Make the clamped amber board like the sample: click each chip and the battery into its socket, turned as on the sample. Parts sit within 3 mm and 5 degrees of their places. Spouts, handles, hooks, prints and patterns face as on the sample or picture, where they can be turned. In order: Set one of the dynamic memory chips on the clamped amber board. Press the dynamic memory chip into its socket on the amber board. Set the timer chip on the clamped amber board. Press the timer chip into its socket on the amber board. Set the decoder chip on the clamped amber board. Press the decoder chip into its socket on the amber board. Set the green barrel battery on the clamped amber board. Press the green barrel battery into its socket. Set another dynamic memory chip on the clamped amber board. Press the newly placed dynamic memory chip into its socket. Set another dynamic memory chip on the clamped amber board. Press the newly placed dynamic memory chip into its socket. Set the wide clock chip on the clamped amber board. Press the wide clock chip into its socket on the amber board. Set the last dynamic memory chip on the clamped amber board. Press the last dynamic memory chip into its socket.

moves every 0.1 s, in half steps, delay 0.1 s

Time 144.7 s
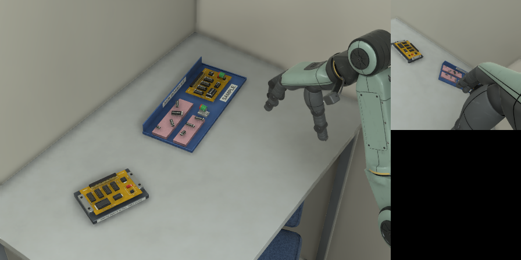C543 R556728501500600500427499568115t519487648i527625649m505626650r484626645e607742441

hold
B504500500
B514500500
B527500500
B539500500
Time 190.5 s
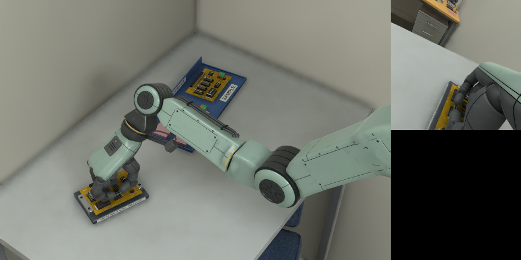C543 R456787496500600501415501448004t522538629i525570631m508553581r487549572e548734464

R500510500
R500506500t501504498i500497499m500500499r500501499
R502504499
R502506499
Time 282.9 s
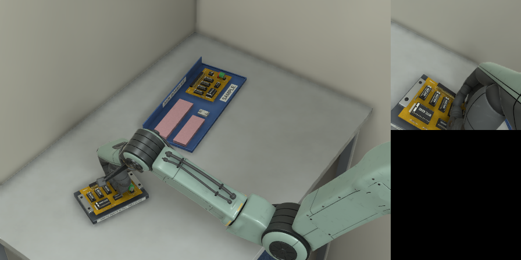C543 R455789505497600503447496585000t522546628i525563630m508552590r487548580e551757447

R500534500499500498500t500503501
R500534500
hold
hold
R500512500t500495502i499508502
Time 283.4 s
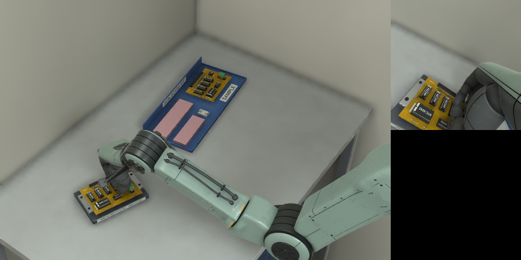C543 R455789505496600504447495585000t522547627i525563629m508552590r487548580e552758447

R500490500t500490502i498513502
R503470501500500500500t500484502i498518501
R511452498502500503500t500485502i498515500
R528442492507500512500t500489501i499510499
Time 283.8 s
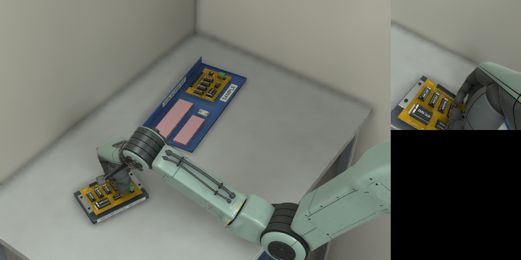C543 R455786505497600503447496585006t522539629i524575631m508552590r487548580e551758447

R547438488510500520500t500491501i499507500
R569448486511500522500t500491500i499508501
R586458483511500522500t497490505i498509506
R593472480509500518500t496492507i497509509
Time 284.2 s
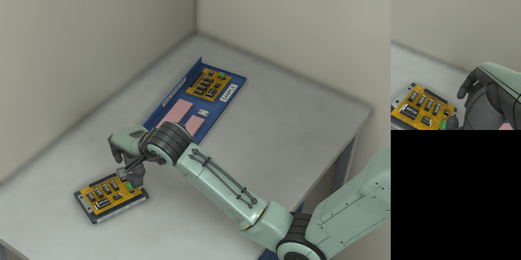C543 R464774503485598510448484584025t522525630i522587631m508552590r487548580e561763443

R593482480505500511500
R583492482502500508500
R571500485504500507500t499499502i500500501
R554502488504500507500
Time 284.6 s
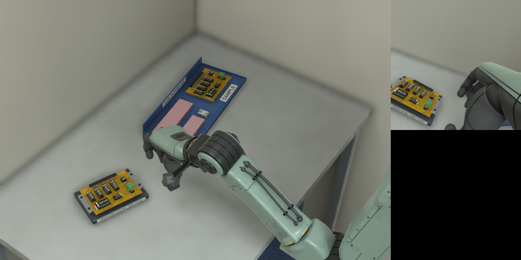C543 R483769499474595515450474583038t518517637i520596640m508552590r487548580e581769435

R539502490501500506500t501499501
R523502495
hold
Rt501500500
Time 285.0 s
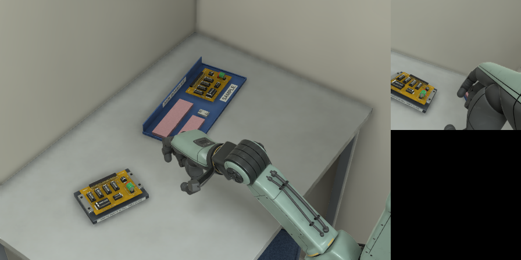C543 R492769497470594516451470582039t519517639i520596640m508552590r487548580e591771430

hold
hold
hold
hold
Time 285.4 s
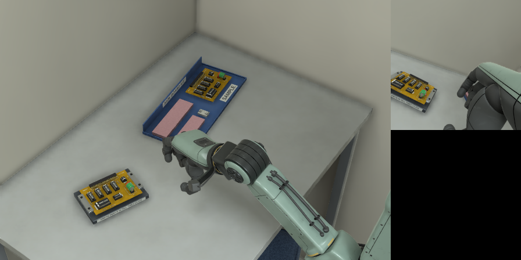C543 R492769497470594516451470582038t520517639i520596640m508552590r487548580e591771430

hold
hold
hold
hold
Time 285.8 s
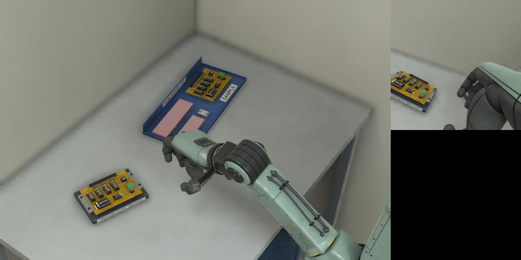C543 R492769497470594516451470582038t520517639i520596640m508552590r487548580e591771430

hold
hold
hold
hold
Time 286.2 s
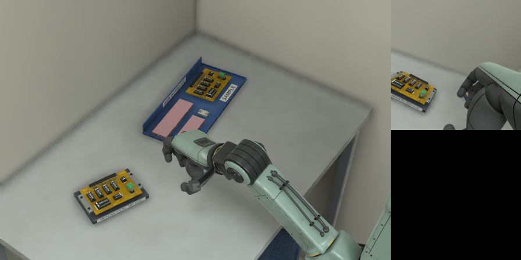C543 R492769497470594516451470582038t520517639i520596640m508552590r487548580e591771430

done
